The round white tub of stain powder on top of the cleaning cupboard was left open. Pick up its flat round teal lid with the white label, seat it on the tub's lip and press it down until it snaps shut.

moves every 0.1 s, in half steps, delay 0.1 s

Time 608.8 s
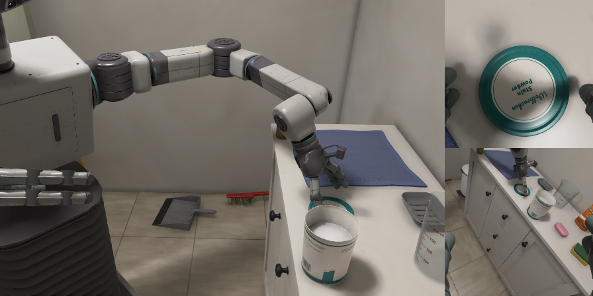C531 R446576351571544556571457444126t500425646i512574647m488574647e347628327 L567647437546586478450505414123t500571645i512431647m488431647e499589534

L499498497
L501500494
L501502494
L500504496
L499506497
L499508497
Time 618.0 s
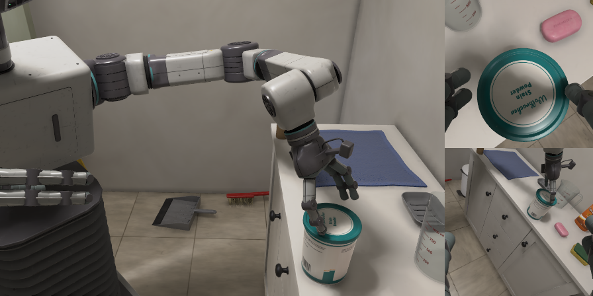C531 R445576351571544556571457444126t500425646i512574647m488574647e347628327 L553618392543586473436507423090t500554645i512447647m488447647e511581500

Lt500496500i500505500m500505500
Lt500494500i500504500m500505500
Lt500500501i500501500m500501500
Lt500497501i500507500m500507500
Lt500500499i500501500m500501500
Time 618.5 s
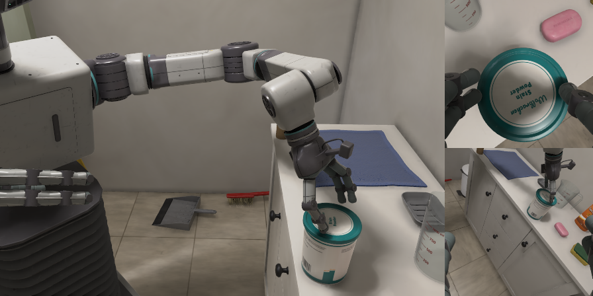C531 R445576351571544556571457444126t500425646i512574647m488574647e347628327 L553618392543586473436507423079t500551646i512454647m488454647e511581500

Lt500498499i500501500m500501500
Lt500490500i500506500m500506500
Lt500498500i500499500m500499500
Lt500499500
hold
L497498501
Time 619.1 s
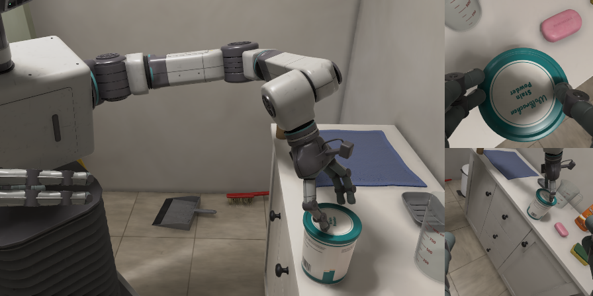C531 R445576351571544556571457444126t500425646i512574647m488574647e347628327 L553618392543586473436507423072t500546645i512456647m488456647e511581500

hold
L497500501
L497500501
L497500501
L497500501
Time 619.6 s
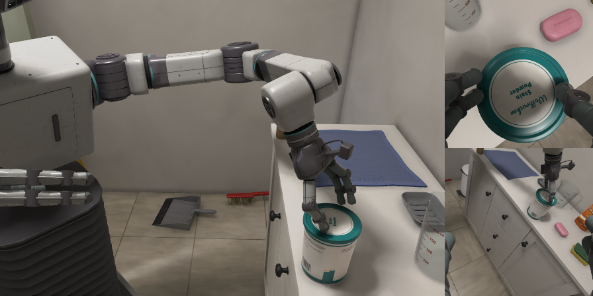C531 R445576351571544556571457444126t500425646i512574647m488574647e347628327 L553619392543586473436507423073t500546645i512456647m488455647e511581500

L497502501
L497504501
L497506501
L497508501
L497514501
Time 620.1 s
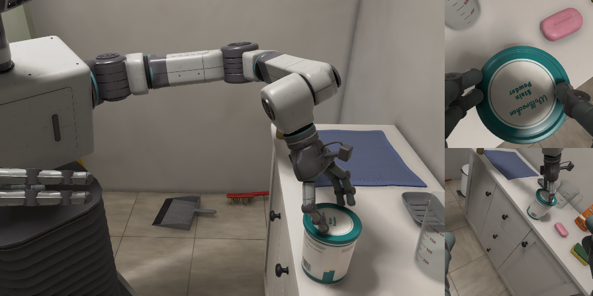C531 R445576351571544556571457444126t500425646i512574647m488574647e347628327 L553620392543586472436507423073t500545645i512456647m488455647e511581500

L499518502
L499524502
L499528502
L501534503t500502501
L500536504m500502501
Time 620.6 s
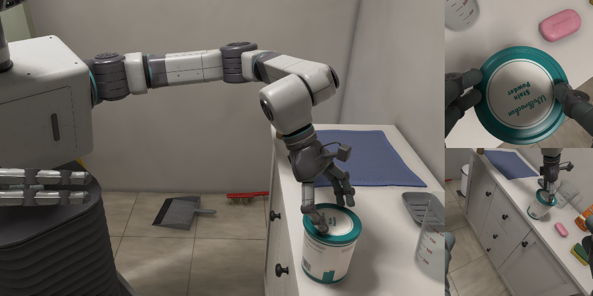C531 R445576351571544556571457444126t500425646i512574647m488574647e347628328 L553620391544585471436507423072t500544645i512456647m488453646e511582500

L500534504t500503501m500503501
L500530504t500504501
L500520504m500504501
L500508504
L500496504t500504501m500504501
L498490504t500504501
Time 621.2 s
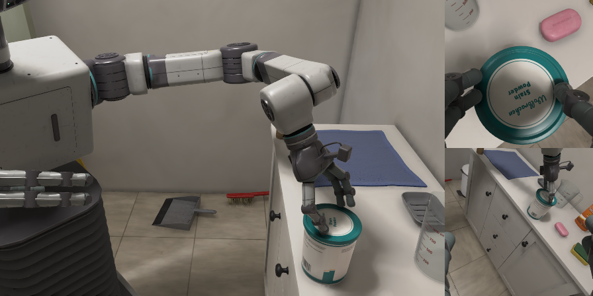C531 R445576351571544556571457444126t500425646i512574647m488574647e347628327 L553620391543586471436506423073t500545646i512456647m488455646e511582500

L497490501
Lt500502500m500499500
Lt500498499m500498500
hold
L495488502t500504499i500493500m500492499
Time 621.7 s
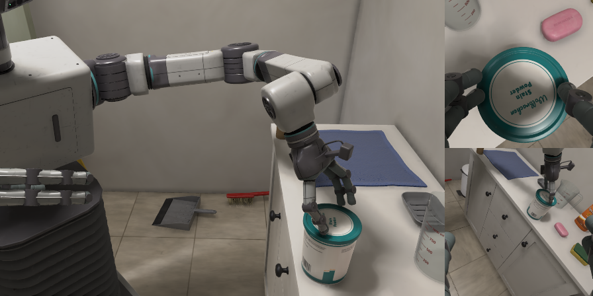C531 R445576351571544556571457444126t500425646i512574647m488574647e347628327 L553619392543586473436507423074t500548646i512456647m488456647e511581500

L491472505t500511500i500487500m500487500
L481450513t500516500i500483500m500483500
L467432524499500497500t500518500i500482500m500484500
L453422533497500496500t500518500i500484500m500482500
L446426541t500511500i500491500
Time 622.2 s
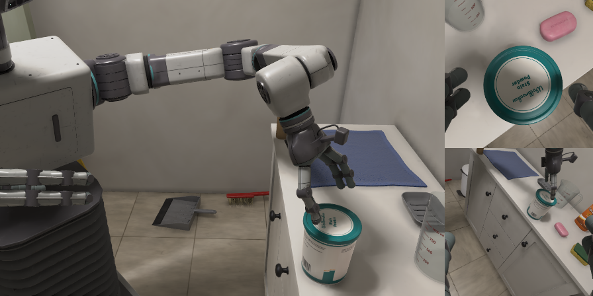C531 R446576351571544556571457444126t500425646i512574647m488574647e347628327 L549608395544585472436508423113t500566646i512435647m488436647e510578504

L443436542499500497500i500494500
L447448537t500502500
L457462531
L470474521500500500500
L483484512
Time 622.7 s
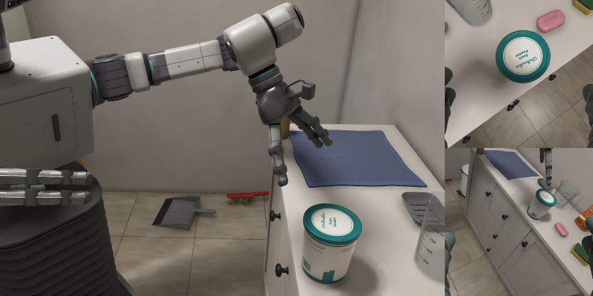C531 R445576351571544556571457444126t500425646i512574647m488574647e347628327 L537595404545584471437508423126t500575646i512426647m488426647e508576510

L491492505
hold
hold
hold
hold
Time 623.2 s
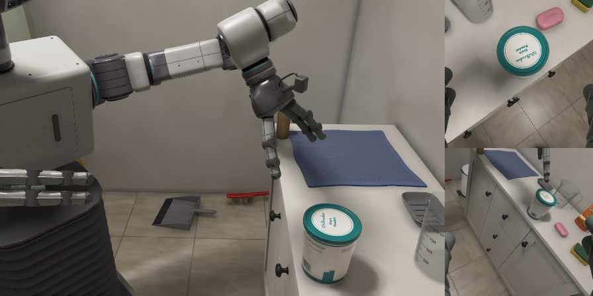C531 R446576351571544556571457444126t500425646i512574647m488574647e347628327 L535594405545584471437508423126t500576646i512426647m488426647e508576511

hold
hold
hold
hold
hold
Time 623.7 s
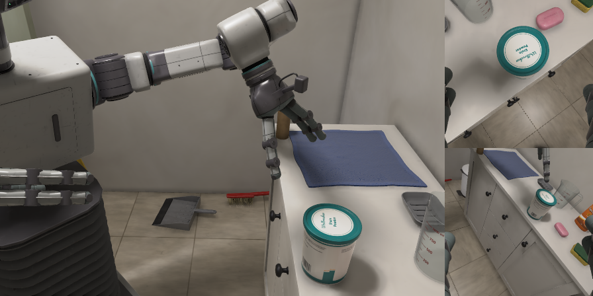C531 R445576351571544556571457444126t500425646i512574647m488574647e347628327 L535594405545584471437508423126t500576646i512426647m488426647e508576511

done
